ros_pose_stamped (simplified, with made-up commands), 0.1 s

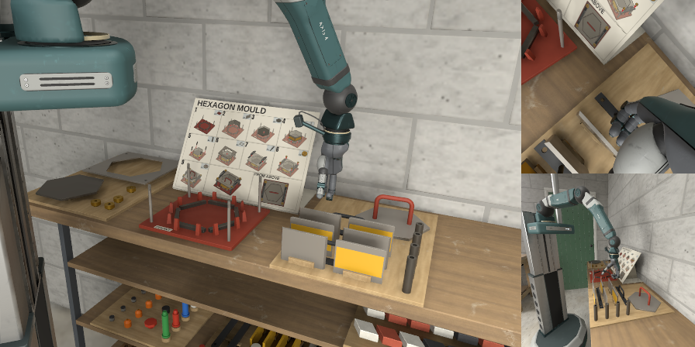R 568 107 131, -38 -47 -80, 50 62 -60, 54, tips 14 1 125, 23 69 98, 5 71 105. Base. Camera 96 -760 553, 32 88 -35, 94 -33 3
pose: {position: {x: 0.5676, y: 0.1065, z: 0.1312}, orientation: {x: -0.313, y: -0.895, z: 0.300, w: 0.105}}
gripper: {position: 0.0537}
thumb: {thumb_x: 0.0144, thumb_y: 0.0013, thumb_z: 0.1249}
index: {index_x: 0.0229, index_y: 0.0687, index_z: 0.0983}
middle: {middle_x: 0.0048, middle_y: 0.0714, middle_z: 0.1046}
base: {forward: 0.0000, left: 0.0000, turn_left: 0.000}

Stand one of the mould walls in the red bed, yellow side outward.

gripper: {position: 0.0243}
thumb: {thumb_x: 0.0144, thumb_y: 0.0333, thumb_z: 0.1249}
index: {index_x: 0.0229, index_y: 0.0688, index_z: 0.0984}
middle: {middle_x: 0.0048, middle_y: 0.0716, middle_z: 0.1049}
